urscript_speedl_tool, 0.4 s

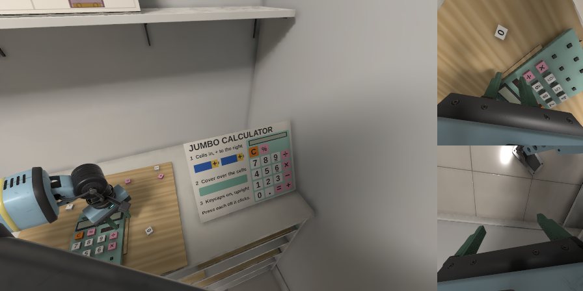R 332 993 -146, 0 100 1, -64 0 77, 110. L -328 577 281, 4 100 -2, -58 1 -81, 36. Base. Head 12 41. Camera 1437, 0 66 76, 100 0 0

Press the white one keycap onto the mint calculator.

speedl(in_tool([0.000, 0.000, 0.000, 0.00, 0.00, 0.00]), a=5) # right
rq_move(0) # right
speedl(in_tool([-0.074, -0.154, -0.001, 0.08, 0.08, -1.56]), a=5) # left
rq_move(171) # left
set_base([0.000, 0.000, 0.000])
set_head([0.00, 0.00])
